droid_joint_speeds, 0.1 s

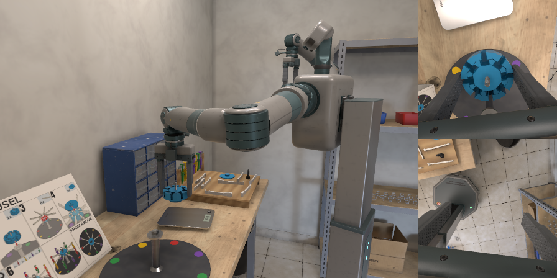R joints 134 67 -85 126 -46 114 -111, 337 -352 549, 0 0 -100, 0 -100 0, 128. L joints 110 104 -113 123 84 -89 -44, 333 578 205, 0 -1 -100, -90 -44 0, 87. Torso joints 895. Base. Camera -336 1221 571, 62 -76 -19, -78 -63 0

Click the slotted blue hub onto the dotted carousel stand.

[0.00, 0.00, 0.00, 0.00, -0.01, 0.00, 0.00, 0.00, 0.09, 0.22, 0.14, -0.39, -0.01, -0.18, -0.85, 0.40, 0.002, 0.000, 0.000, 0.00]
